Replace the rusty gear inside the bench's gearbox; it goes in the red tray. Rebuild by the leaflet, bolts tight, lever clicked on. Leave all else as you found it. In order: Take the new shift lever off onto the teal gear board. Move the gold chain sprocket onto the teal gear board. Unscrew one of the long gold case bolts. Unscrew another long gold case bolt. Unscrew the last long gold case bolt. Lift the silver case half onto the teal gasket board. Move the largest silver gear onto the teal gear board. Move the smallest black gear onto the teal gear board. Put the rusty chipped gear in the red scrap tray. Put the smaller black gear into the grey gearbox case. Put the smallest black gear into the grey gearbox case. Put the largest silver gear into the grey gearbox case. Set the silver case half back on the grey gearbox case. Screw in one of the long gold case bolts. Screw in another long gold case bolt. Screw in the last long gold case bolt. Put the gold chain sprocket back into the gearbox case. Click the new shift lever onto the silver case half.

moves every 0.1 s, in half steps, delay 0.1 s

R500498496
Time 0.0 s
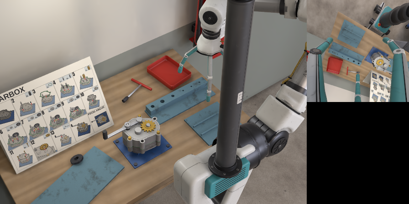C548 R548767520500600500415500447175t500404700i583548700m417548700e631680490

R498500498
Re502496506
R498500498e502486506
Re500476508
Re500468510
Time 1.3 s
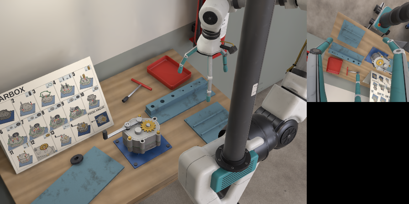C548 R548767519500600499415500447175t500404700i583548700m417548700e629668493

R498496498
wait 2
B500504500
B499516500
B498533500
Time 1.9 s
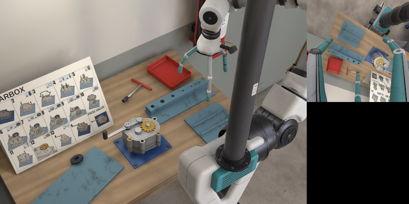C548 R548767520500600500415500447175t500404700i583548700m417548700e628667493

B496545501
B496549501
B497544501
B498531500
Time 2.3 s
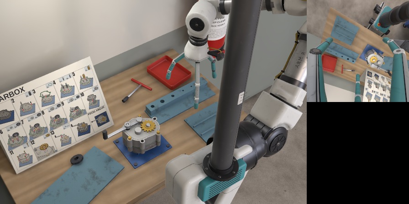C548 R534767509500600500416500446175t500404700i583548700m417548700e613666483

B499512500
hold
hold
hold
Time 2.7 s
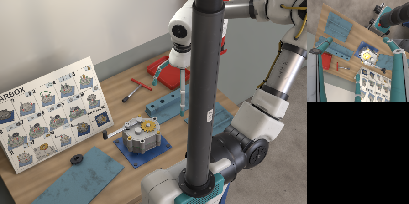C548 R525767503501600500416501446175t500404700i583548700m417548700e609668478

hold
hold
hold
hold
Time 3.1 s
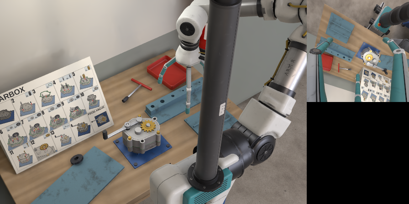C548 R529767506499600499416499447175t500404700i583548700m417548700e609668479

hold
hold
hold
B500500500
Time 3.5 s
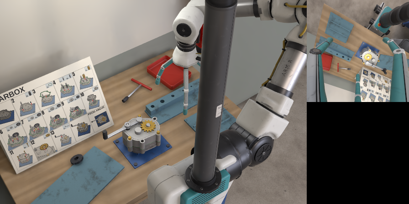C548 R527767505500600500416500446175t500404700i583548700m417548700e608667479

R502496498
R504494500
R510492504500502504500
R516490508502504506500
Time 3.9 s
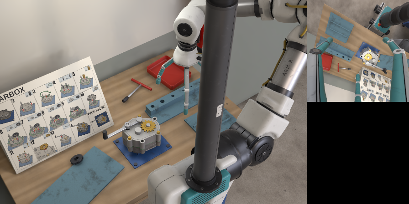C548 R528767505500600500416500446175t500404700i583548700m417548700e609667478

R524488513502504508500e542520487
R528486515502504508500e548522483
R532486517500504510500e559526480
R538486519500504512500e565536480
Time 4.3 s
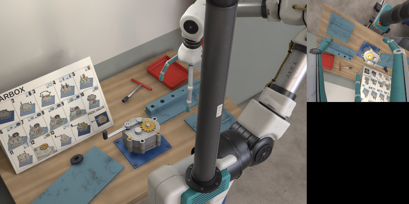C548 R531766507496600500415497448175t500404700i583548700m417548700e614670477

R542486519500504516500e571544478
R542488519500504518500e577554478
R542492517499504520500e577562478
R540496515497502520500e577572480
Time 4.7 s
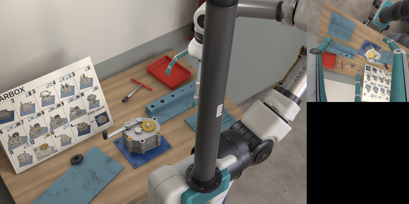C548 R536764511488599500414490450175t500404700i583548700m417548700e624675473

R538500513497500522500e576582482
R532504511497498524500e574592486
R526510509497494526500e570602490
R516514504495490526500e562608498
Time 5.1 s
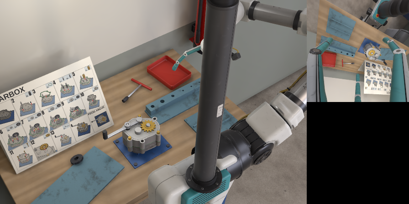C548 R542763513476597499416478451175t500404700i583548700m417548700e636687470

R506520500495488526500e554616503
R494522498495484526500e544618511
R482524494495482528500e534626519
R470524491495478526500e521624529
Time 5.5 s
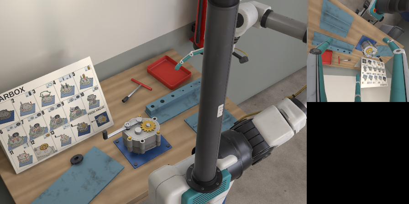C548 R543766514462592494423465447175t500404700i583548700m417548700e645703470

R458524489497474524500e507622538
R446524487497472522500e493610546
R436522482499468520500e479600555
R427518478502466518500
